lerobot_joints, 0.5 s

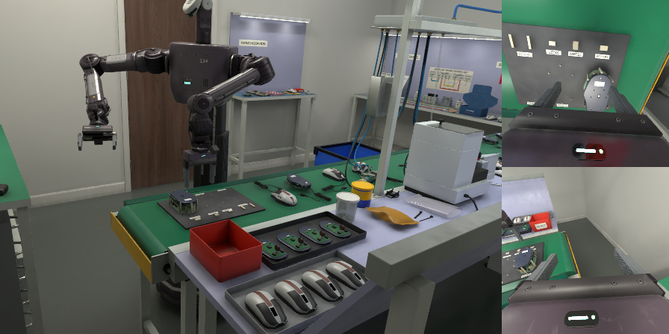R joints 63 78 -104 111 19 -3 -108, 564 -239 203, 82 48 -31, 50 -86 0, 110. L joints 95 24 -119 72 -65 13 7, 572 174 120, 0 0 -100, 74 -67 0, 92. Torso joints 777. Base. Camera 1862 624 642, -93 -19 -32, -22 97 6
{"right_j1.pos": 63.4, "right_j2.pos": 77.9, "right_j3.pos": -103.6, "right_j4.pos": 111.0, "right_j5.pos": 18.6, "right_j6.pos": -3.4, "right_j7.pos": -108.5, "right_grip.pos": 100, "left_j1.pos": 95.5, "left_j2.pos": 24.2, "left_j3.pos": -119.3, "left_j4.pos": 72.2, "left_j5.pos": -65.2, "left_j6.pos": 12.6, "left_j7.pos": 7.1, "left_grip.pos": 83, "t1.pos": 777.4, "forward.pos": 0.0, "left.pos": 0.0, "turn_left.pos": 0.0}

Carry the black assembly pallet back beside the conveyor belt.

{"right_j1.pos": 63.4, "right_j2.pos": 77.9, "right_j3.pos": -103.6, "right_j4.pos": 110.9, "right_j5.pos": 18.5, "right_j6.pos": -3.3, "right_j7.pos": -108.4, "right_grip.pos": 100, "left_j1.pos": 100.4, "left_j2.pos": 32.8, "left_j3.pos": -118.2, "left_j4.pos": 82.6, "left_j5.pos": -68.6, "left_j6.pos": 11.5, "left_j7.pos": 7.4, "left_grip.pos": 83, "t1.pos": 777.4, "forward.pos": 0.0, "left.pos": 0.1, "turn_left.pos": 0.0}
